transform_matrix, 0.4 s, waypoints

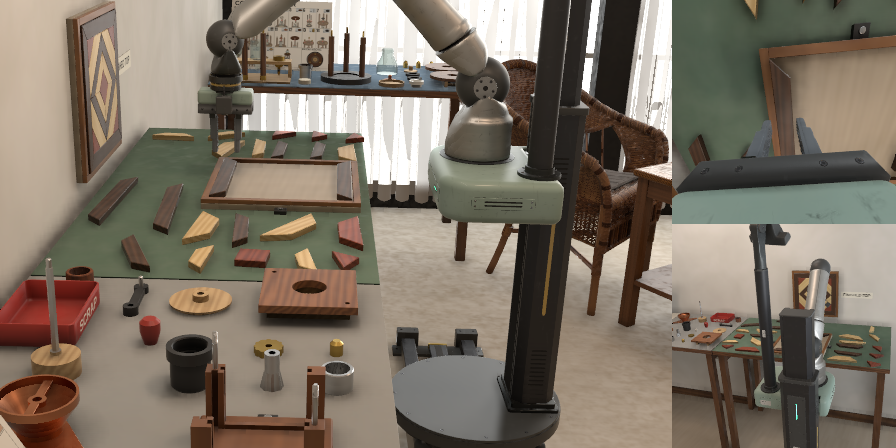R 586 102 74, 0 0 -100, -100 0 0, 35. Base. Camera 376 2003 569, -1 -94 -33, -100 0 3
matrix: 0.002 -1.000 -0.001 0.586 -1.000 -0.002 -0.001 0.102 0.001 0.001 -1.000 0.074; gripper: 0.035
base: 0.000 0.000 0.000

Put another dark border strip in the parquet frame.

matrix: 0.003 -1.000 0.002 0.586 -1.000 -0.003 -0.015 0.102 0.015 -0.002 -1.000 0.074
base: 0.000 0.048 0.000
